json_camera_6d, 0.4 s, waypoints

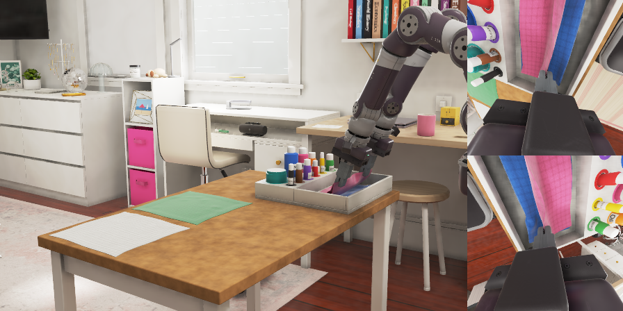R 406 49 1789, -24 90 37, -76 -41 51, 2. L 308 74 1660, -25 89 38, 76 43 -49, 2. Base. Camera 465, -2 -98 -19
{"right": {"position": [0.406, 0.049, 1.789], "rotation": [-0.604, 0.157, -0.781, -0.760, -0.409, 0.506], "gripper": 0.002}, "left": {"position": [0.308, 0.074, 1.660], "rotation": [0.598, -0.163, 0.785, 0.760, 0.425, -0.491], "gripper": 0.002}, "base": [0.000, 0.000, 0.000]}

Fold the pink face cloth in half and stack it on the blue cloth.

{"right": {"position": [0.416, 0.065, 1.784], "rotation": [-0.604, 0.163, -0.780, -0.758, -0.420, 0.499], "gripper": 0.000}, "left": {"position": [0.318, 0.090, 1.656], "rotation": [0.599, -0.166, 0.783, 0.757, 0.436, -0.487], "gripper": 0.000}, "base": [0.000, 0.000, 0.000]}
